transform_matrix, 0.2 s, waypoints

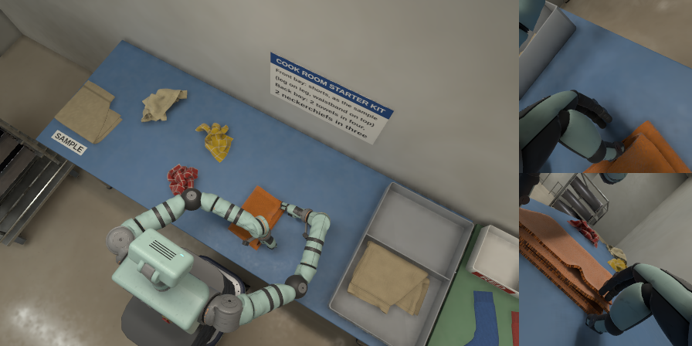R 567 -208 33, 0 41 -91, 7 91 41, 31, tips 13 17 104, 18 61 105, 4 61 105. L 393 -201 33, -1 30 -95, 0 95 30, 31, tips 13 -17 104, 17 -61 105, 3 -61 105. Base. Camera 162 -356 1707, 28 20 -94, 52 -85 -2
right matrix: -0.997 0.073 -0.001 0.567 0.066 0.910 0.410 -0.208 0.031 0.409 -0.912 0.033; gripper: 0.031; thumb: 0.013 0.017 0.104; index: 0.018 0.061 0.105; middle: 0.004 0.061 0.105
left matrix: -1.000 -0.005 -0.006 0.393 -0.006 0.954 0.299 -0.201 0.005 0.299 -0.954 0.033; gripper: 0.031; thumb: 0.013 -0.017 0.104; index: 0.017 -0.061 0.105; middle: 0.003 -0.061 0.105
base: 0.000 0.000 0.000

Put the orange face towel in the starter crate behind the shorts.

right matrix: -0.996 0.090 0.003 0.565 0.085 0.928 0.362 -0.215 0.029 0.360 -0.932 0.045; gripper: 0.032; index: 0.018 0.062 0.105; middle: 0.004 0.062 0.105
left matrix: -1.000 -0.019 0.001 0.391 -0.019 0.967 0.254 -0.208 -0.006 0.254 -0.967 0.045; gripper: 0.032
